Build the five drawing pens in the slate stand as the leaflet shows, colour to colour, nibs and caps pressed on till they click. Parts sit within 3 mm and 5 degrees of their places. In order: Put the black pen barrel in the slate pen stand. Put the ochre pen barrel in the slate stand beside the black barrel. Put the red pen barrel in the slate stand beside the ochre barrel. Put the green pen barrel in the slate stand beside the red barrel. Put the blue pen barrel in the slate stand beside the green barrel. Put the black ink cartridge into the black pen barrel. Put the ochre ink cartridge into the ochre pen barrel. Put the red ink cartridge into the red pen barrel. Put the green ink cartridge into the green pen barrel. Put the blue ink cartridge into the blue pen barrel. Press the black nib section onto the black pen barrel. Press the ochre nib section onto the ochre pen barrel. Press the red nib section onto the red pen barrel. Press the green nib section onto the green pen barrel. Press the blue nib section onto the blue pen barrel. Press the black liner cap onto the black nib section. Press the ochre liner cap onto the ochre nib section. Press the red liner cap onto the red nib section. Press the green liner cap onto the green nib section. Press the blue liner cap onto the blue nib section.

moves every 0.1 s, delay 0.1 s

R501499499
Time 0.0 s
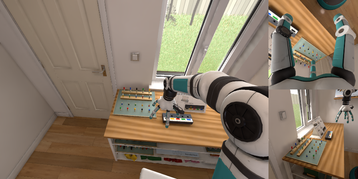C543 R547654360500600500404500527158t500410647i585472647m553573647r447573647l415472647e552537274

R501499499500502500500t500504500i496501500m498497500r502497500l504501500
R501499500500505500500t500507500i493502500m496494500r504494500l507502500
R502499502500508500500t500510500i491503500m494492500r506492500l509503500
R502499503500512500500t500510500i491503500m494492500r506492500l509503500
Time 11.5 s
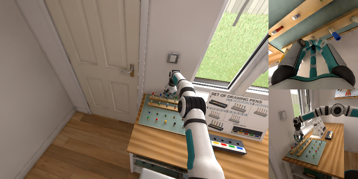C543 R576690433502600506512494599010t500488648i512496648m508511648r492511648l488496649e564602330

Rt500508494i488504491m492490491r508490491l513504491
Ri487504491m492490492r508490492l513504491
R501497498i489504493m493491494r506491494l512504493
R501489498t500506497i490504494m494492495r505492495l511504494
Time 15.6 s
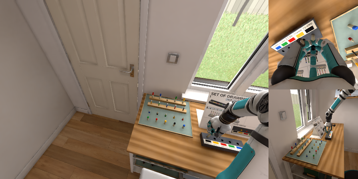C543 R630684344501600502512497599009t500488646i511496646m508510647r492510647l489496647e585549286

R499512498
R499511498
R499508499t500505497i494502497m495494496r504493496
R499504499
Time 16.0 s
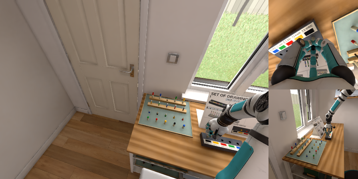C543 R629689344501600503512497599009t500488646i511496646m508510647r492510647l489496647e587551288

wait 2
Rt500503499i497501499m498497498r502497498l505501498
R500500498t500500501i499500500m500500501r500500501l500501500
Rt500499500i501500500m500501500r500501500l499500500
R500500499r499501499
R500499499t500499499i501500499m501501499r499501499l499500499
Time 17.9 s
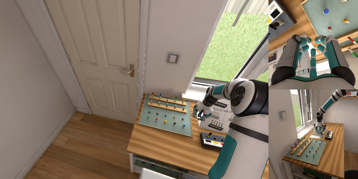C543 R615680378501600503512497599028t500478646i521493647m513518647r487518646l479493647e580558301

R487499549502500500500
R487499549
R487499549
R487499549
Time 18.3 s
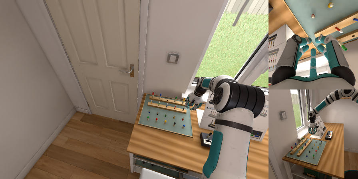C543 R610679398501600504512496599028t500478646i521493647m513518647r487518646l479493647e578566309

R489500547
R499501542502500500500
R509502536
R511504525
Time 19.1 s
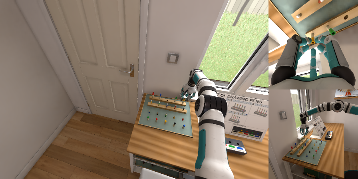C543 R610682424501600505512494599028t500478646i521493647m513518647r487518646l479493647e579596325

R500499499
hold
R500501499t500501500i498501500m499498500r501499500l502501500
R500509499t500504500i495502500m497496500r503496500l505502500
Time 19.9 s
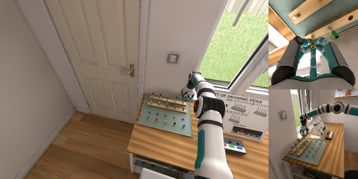C543 R610690424501600506512494599016t500484646i515495647m509513647r491513647l485495647e579600326

R500501498t500504501i494502500m497495500r503496500l506501500
Rt500504501i494502500m497495500r503495500l506502500
R500499499t500503500i499500499m499499499r503495500l501500499
Rt500503497i494502496m496495496r503495496l506502496
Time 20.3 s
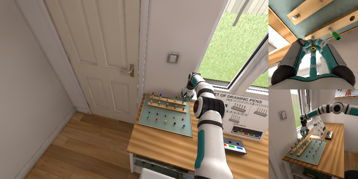C543 R610690424501600506512494599010t500487648i512496648m508511648r493510648l488496648e580600326

Rt500506495i489503493m493491493r506492493l511504493
Rt500509494i485505491m491488491r508489491l514505491
Rm492489492r508490492
R501497499t500508496i487504492m493490493r507491493l512504492
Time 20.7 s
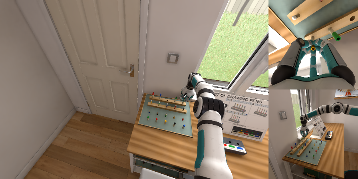C543 R610690424501600506512494599008t500488646i511497647m507510647r493509647l489496647e579600326

R501489499t500507497i488504493m494491494r506492494l511504494
R500480497t500506497i489503494r505492495l510504495
R500470493i490503494m494492495l510503495
R499465486m495492495r505493495
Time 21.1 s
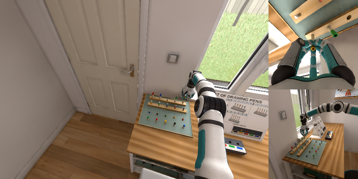C543 R610683423501600506512494599008t500488646i511497647m507510647r493509647l489496647e579594325

R500467474499500500500i491503495l509503495
R500473463t500505497
R501479455
R503483451
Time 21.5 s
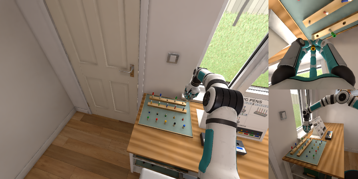C543 R610671409502600505512494599008t500487646i511497647m507510647r493509646l489496647e578573314

R506488449m495493496r504494496
R509492449
R512494449498500500500
R514495449
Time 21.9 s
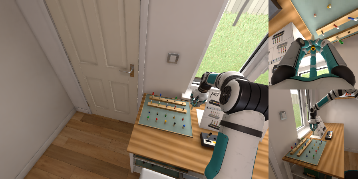C543 R614667387502600505512495599008t500487646i511497647m507510647r493510646l489496647e577557301

R517496450
R519497452499500501500
R523498454
R527499455
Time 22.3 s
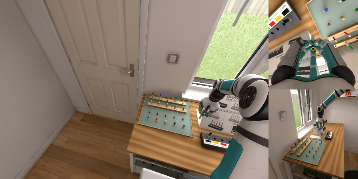C543 R623666366501600504512496599008t500487646i511497647m507510647r493510646l489496647e579549289

R529500456499501500500
R529499457
R527499462499500500500
R523499467
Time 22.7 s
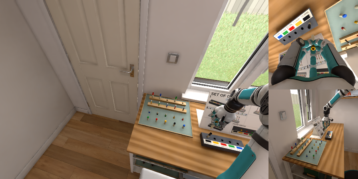C543 R635666348500600504512496599008t500487646i511497647m507510647r493510646l489496647e582545281

R517499476
R512499484
R506500492
R502500497499500500500
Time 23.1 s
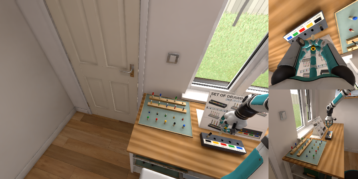C543 R641666341500600503512497599008t500487646i511497647m507510647r493510646l489496647e584545278

hold
R499499499i491502495m496492495l509504494
hold
hold
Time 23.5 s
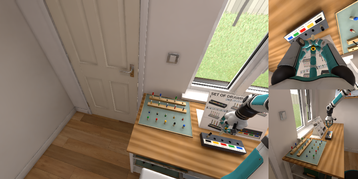C543 R641666341500600502512497599008t500487646i511496647m507509647r493510646l489496647e584545278

hold
R499499500
hold
hold
hold
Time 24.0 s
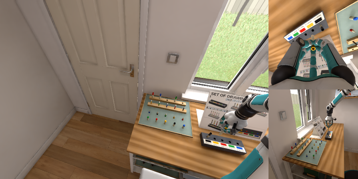C543 R641666341500600502512498599008t500487646i511496647m507509647r493510646l489496647e584545278

R499509499
R499520500
R499526500
R500527499
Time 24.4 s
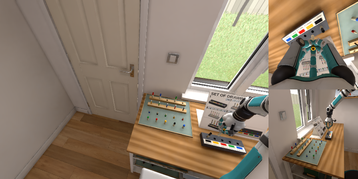C543 R641672341500600502512498599008t500487646i511496647m507509647r493510646l489496647e586546280

R500523499i491503495m495493495l509503495
R500518499
R499515499
R500514499
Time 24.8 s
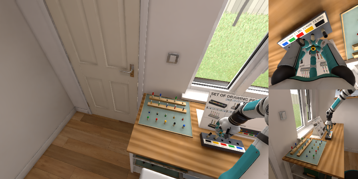C543 R641682341500600502512498599008t500487646i511496647m507510647r493510646l489496647e589550284

R500513499
R501512498
R500510498
R500508499
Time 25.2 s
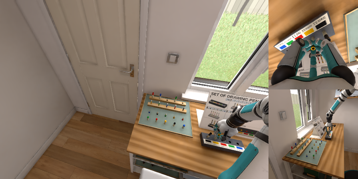C543 R641688341500600502512498599008t500488646i511496647m508509647r493510646l489495647e592553286

R500504500
hold
Rm494494496l508505496
hold
Rt500503499i494502497m495496497r503495497l506504497
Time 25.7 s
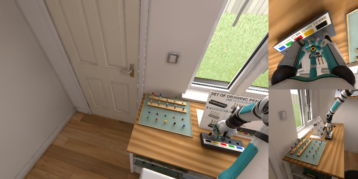C543 R641689341500600503512497599008t500488646i511497647m507509647r493510647l489496647e593554287

R499501498t500501500i498501499m499498499r501498499l502501499
R499500498t500499500i501500500m501500500r500500499l500499500
Rr500501500l500499500
Rt500499500i501500500m500500499r500501500l499500500
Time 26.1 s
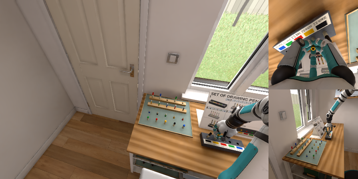C543 R641689341500600503512497599011t500487647i512496647m508510647r492511647l488495647e592554287

R499499499m501501499r499501500l499500499
R499496499t500497500i503499500m502502500r498502500l497499499
R500489499t500493500i507497500m504506500r496505500l493498499
R498482501t500493500i508497499m504506500r495506500l492498500
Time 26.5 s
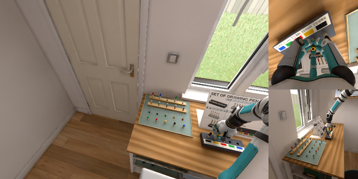C543 R641688341500600502512498599015t500484646i514496647m510512647r491513646l486494646e592553286

R490477509501500499500l494499500
R481477518
R472483528501500500500
R465490536502500500500m500501500
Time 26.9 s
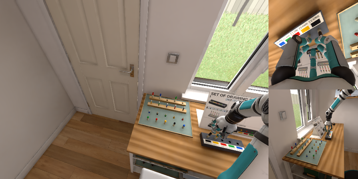C543 R635679347501600504512496599027t500478647i521493646m513517646r487518646l479493646e585549286

R462495539502500500500
R461497539502500500500
R462499539502500500500
R462499538502500499500
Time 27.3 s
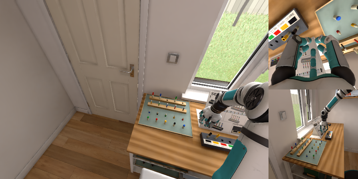C543 R618678364502600506512494599028t500478647i521493646m513518646r487518647l479493646e578551292

R462499538502500499500
R462500539503500500500
R462499539
R462499538502500500500
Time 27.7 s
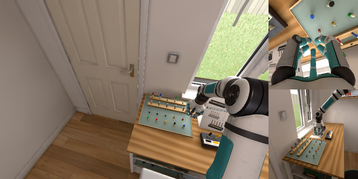C543 R603678379503600508512492599028t500478647i521493646m513518646r487518647l479493646e573553298

R462499538502500500500
R463499539502499500500
R463499539503499500500
R463500538
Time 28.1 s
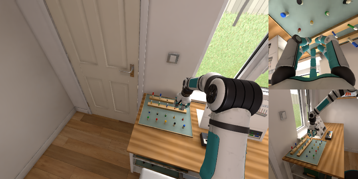C543 R584678399504599510512489599028t500478647i521493646m513518646r487518647l479493646e565561309

R462500538502500500500
R462500538502500500500
R463500538503500500500
R463500539
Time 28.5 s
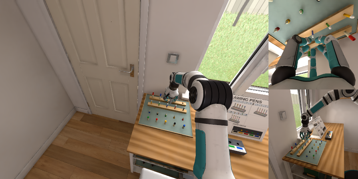C543 R567678416504599513512487598028t500478647i521493646m513518646r487518647l479493646e558571318

R463501539502500500500
R463503537502500499500
R467504533503500499500
R472504528
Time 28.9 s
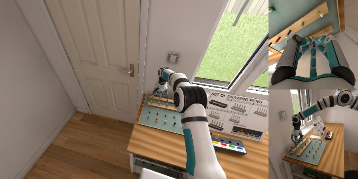C543 R552679431505599515512485598028t500478647i521493646m513518646r487518647l479493646e552584325

R481505520
R489507512
R495504505
hold
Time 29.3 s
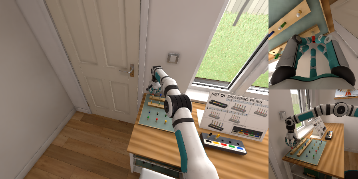C543 R542682441505599516512483598028t500478647i521493646m513518646r487518647l479493646e547602330

hold
R501499498501500500500
hold
hold
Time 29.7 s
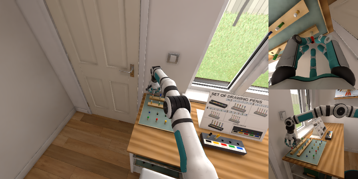C543 R542682441505598517512483598028t500478647i521493646m513518646r487518647l479493646e547601330

hold
hold
R501498498
R502497498
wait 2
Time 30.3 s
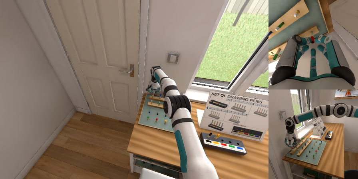C543 R543682441505598517512482598028t500478647i521493646m513518646r487518647l479493646e547601330

hold
R501509498t500503500i497501500m498498500r502497500l503501500
R501518498t500505500i496501500m497496500r503496500l504501500
R501519499t500505500i496501500r503496500l504501500
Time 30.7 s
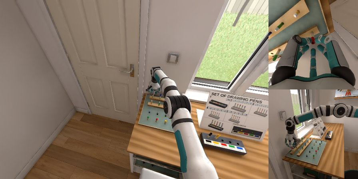C543 R543685441505598517512482598025t500480647i520493646m512517647r488517647l480493646e547601331

R500513499t500505500i496502500m497496500r503496500l504502500
R500506498t500505500i496502500m497496500r503496500l504502500
Rt500505500i496502500m497496500r503496500l505502500
Rt500505500i495501500m497496500r503495500l505501500
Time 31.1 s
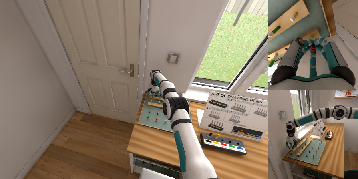C543 R543690441505598517512482598012t500487647i515496647m509512647r491512647l485496647e547605331

Rt500502500i495501500m497495500r504495500l505501500
Rt500500499i495501500m500499499r501499499l505501500
Rt500503499i498501499m498497498r503497498l502501499
Rt500507497i494502496m495493495r505493495l506503496
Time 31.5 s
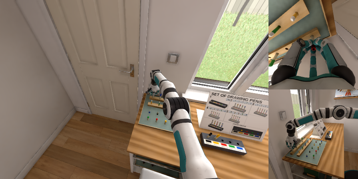C543 R543690441505598517512482598010t500488647i512496647m508511648r492511648l488496648e547605331

Rt500510495i490504493m492489493r508489493l511504493
R501498498t500510494i488504492m491488492r509488491l512504492
R501490499t500509495i490503494m492490493r508489493l511503494
R502479498t500508496i491502495m492491494l509503495
R505469494500500501500t500507496r507490494l508504495
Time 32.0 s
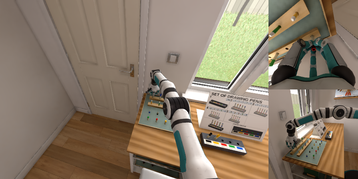C543 R543689441505598517512482598008t500489647i511497646m508510647r493510647l489496646e547604331

R509462490499500501500i492502495m493492494r507491494
R519464480t500507496l507504495
R529471471499500500500i492502496m493492495
R535478465r506491494
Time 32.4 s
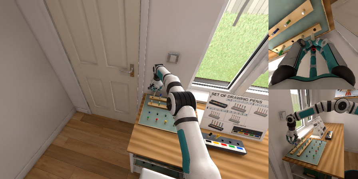C543 R547675437505599516512483598008t500489647i511497646m508510647r493510648l489496646e550590327

R537485464498500500500
R538489463
R538492463l507503496
R538494462499500501500
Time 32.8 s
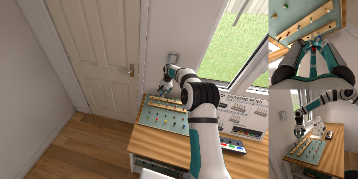C543 R565667420505599515512485598008t500489647i511496647m508510648r493510648l489496646e558567314

R538495462498500501500
R538496463r506492494l507504496
R538498463
R538499463498500500500
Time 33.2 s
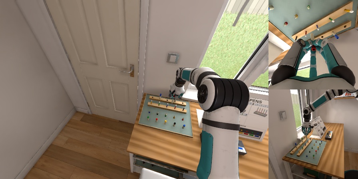C543 R580666406504599514512486598008t500489647i511496647m507510648r493510647l489496646e563559307

R538499463
R538499463
R538499462499501500500
R538499462498501500500
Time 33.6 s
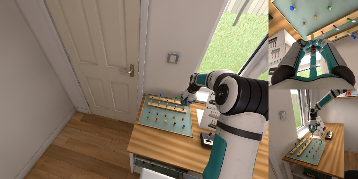C543 R597666391503599513512487598008t500489647i511497647m507510648r492510647l489496646e569552298

R539499463498500500500
R539499463
R538499463499500500500
R537499463
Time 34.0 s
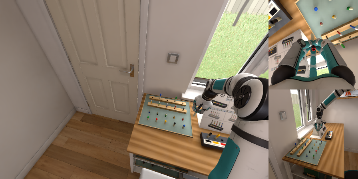C543 R616666373503599511512489599008t500489647i511497647m507510648r492510647l489496646e576548289

R538499463498500500500
R538499463
R538499462499500500500
R538499462499500500500
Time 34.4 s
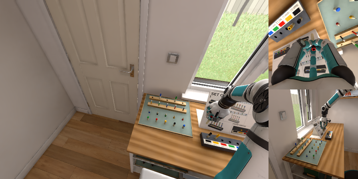C543 R630666359503600509512491599008t500489647i511497647m507510648r492510647l489496646e581546284

R537499464
R532499468499500500500
R527499473498500500500t500506497i492502495m493491494r507492495l506504496
R519499481
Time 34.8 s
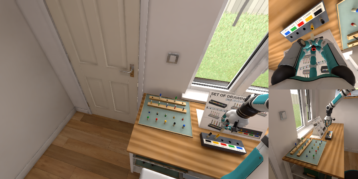C543 R646666344502600508512491599008t500489647i511497647m507510648r492510647l489496646e586546278

R512500487
R506500493
hold
hold
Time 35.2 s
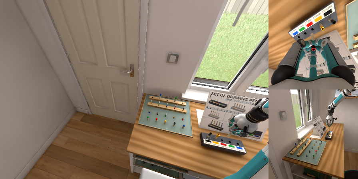C543 R653666338502600507512493599008t500489647i511496646m507510648r493510648l488496646e589547277

hold
R499499499
hold
R498499499
hold
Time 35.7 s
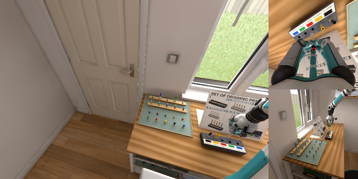C543 R653666338502600507512493599008t500489647i511496646m507510648r493510648l488496646e589547277

hold
hold
R499501499504500499500
R499504499508500498500
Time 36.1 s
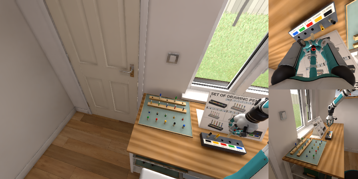C543 R652666338502600507512493599008t500489647i511496646m507510648r493510648l488496646e589546277

R499510498507500498500
R500517499
R500523500
R500526500
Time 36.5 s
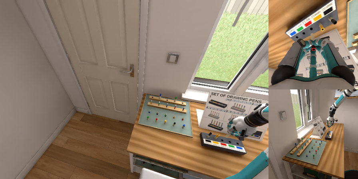C543 R652672338504599515512485598008t500489647i511496646m507510648r493510648l488496646e590547277

R499523499
R499518498
R499514498
R500514499
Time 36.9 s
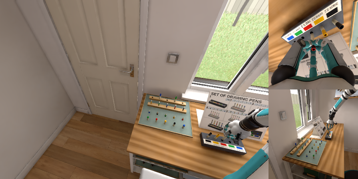C543 R652682338504599515511485598008t500489647i511496646m507510648r493510648l488496646e594551280

R500513499
R500513499
R499510499
R499508499
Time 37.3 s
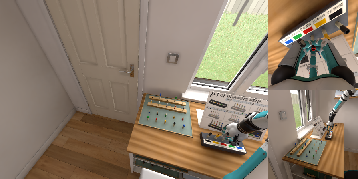C543 R652688338504599515512485598008t500489647i511496646m507510648r493510648l488496646e596553282

hold
R499501499
hold
Ri493502497r506492495l506503497
